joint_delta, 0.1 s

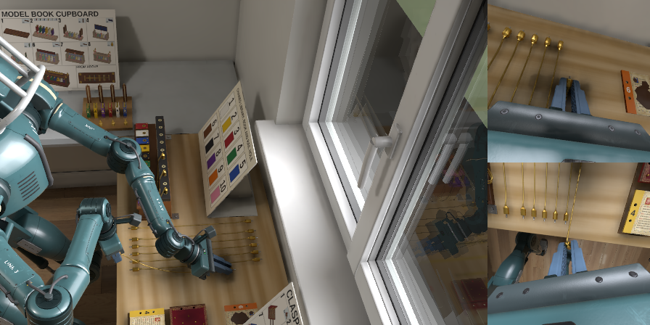R joints 92 45 -99 134 -103 78 -119, 341 -116 100, 15 9 -98, 49 -87 -1, 10. L joints 69 -12 -95 46 22 -65 -91, 645 -77 16, 77 11 -63, 15 -99 0, 10. Torso joints 297. Base. Camera 591 -1016 1349, 5 72 -69, 100 1 8

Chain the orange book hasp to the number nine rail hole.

R500500500500500500500490 L504505502513501491500490
